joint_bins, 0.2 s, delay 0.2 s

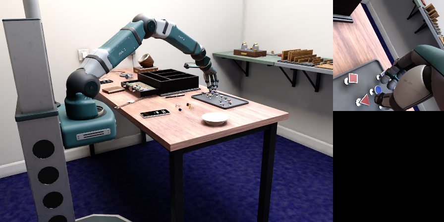R joints -19 51 68 21 -12, 756 243 47, 10 -10 -99, 88 47 4, 18, tips 15 30 125, 21 63 125, 4 63 125. Torso joints 469. Base. Camera -80 -1011 419, 39 87 -31, 91 -42 -3

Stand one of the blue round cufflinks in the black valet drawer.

128 131 127 126 128 49 128 128 128 128 128 128 128 128 128 128 128 128 128
